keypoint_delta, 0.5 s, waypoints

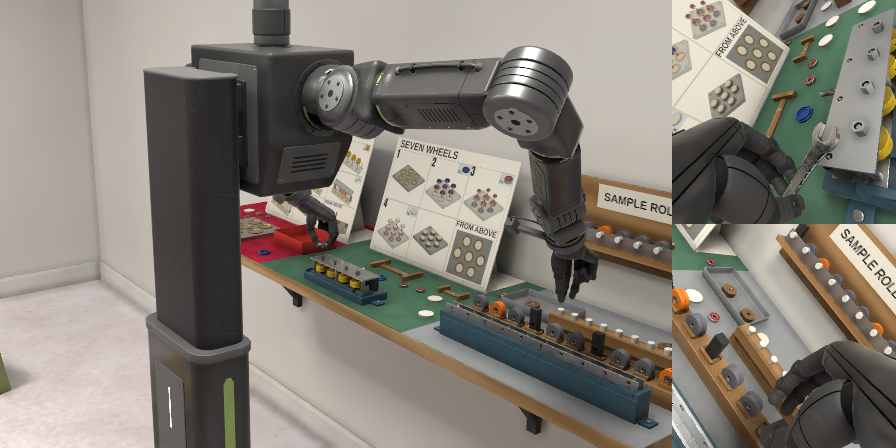R 396 489 1332, 0 100 0, 60 0 80, 16, tips 12 25 104, 20 54 105, 5 54 106, -8 33 55, -18 33 50. L -29 571 1891, 3 100 0, -99 3 10, 6, tips 13 -31 103, 20 -49 104, 6 -49 105, -8 -35 47, -18 -32 46. Base. Camera 640, 0 27 96, 100 -1 0

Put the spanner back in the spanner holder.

R500500500498501496503501503t500500500i500500500m500500500r500500500l500500500 L472503488587488531573476533t501488496i499504499m499507497r500501500l501500500 B500500500
